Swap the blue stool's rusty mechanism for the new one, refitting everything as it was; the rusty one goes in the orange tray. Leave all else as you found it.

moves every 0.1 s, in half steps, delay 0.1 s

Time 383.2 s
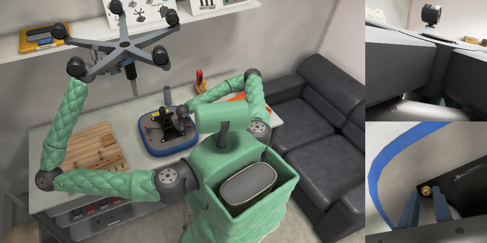C547 R492847539500600500402500483022e608756576 L443654490587493549549500413049e348747391

R588482505500538500500e583490482
R616492508500550500500
R628498510500556500500
R630504508500558500500
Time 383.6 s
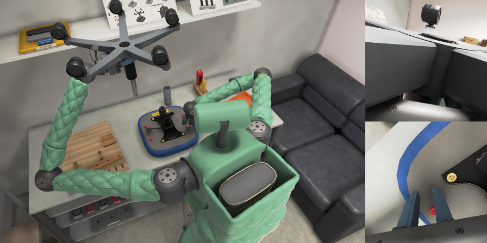C547 R508843541500600500400500507022e626754572 L443654490587493549550500413049e348747391

R630504510500558500500
R628504510500556500500e623490435
R630504510500558498500
R628502508500558498500
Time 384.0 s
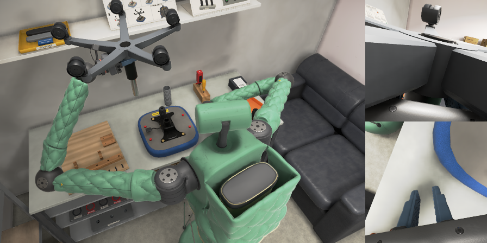C547 R535844543499600500412500548022e656753558 L444654490587493549550500413049e348747390

R628502508500558500500
R632502510500558500500
R630502510500556500500
R626502508500556500500
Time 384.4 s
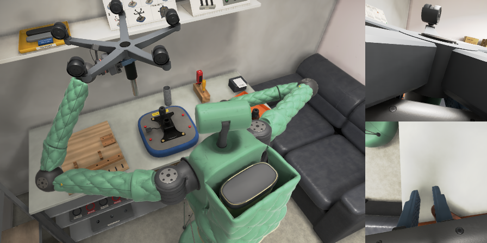C547 R563845545500600500441500581022e683750536 L444654490587493549550500413049e348748391

R626502508500558498500
R626502508500558498500
R626502510500556500500e562480393 Le502500514
R628502510500556500500e556484392
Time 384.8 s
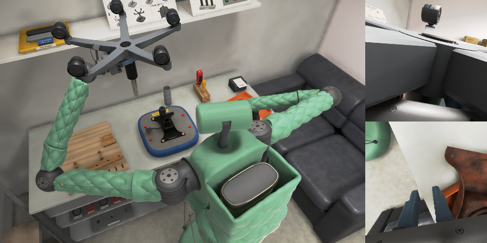C547 R590846547500600500480500598022e703745511 L444654490587494549550500413049e348748391

R624502509500556500500e545488399
R616502506500552498500
R604502507500546498500
R574500505500534500500
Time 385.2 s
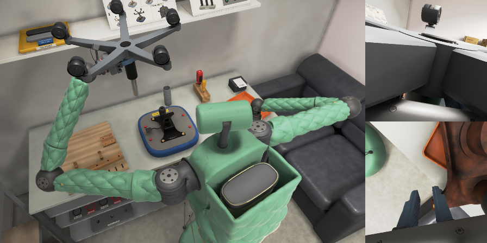C547 R614847549499600499517501599022e714741486 L444654490587494549550500413049e348748391

R548498502500522500500
R522498499502510498500
R506496499
R500496498
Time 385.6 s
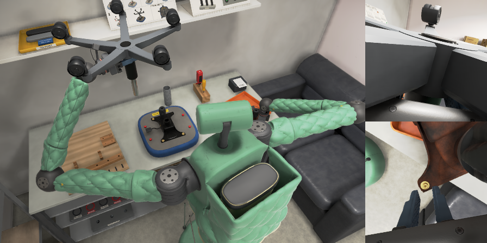C547 R629848551500600500539500592022e717739477 L444654490587494549550500413049e348748391

R500496498500500500500
hold
R499498496
R499510494e496508518
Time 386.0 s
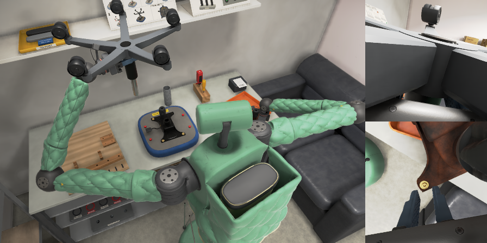C547 R629848551500600500539500592022e717738476 L444654490587494549549500413049e348748391

R499524492e493512523
R499532494e492508529
R499534496e492508531
R500526496
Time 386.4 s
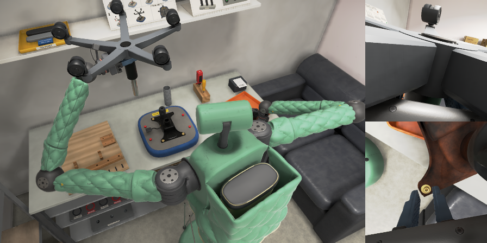C547 R629854550500600500539500592022e716740479 L444654490587494549549500413049e348748391

R500516496
R500506496
hold
hold
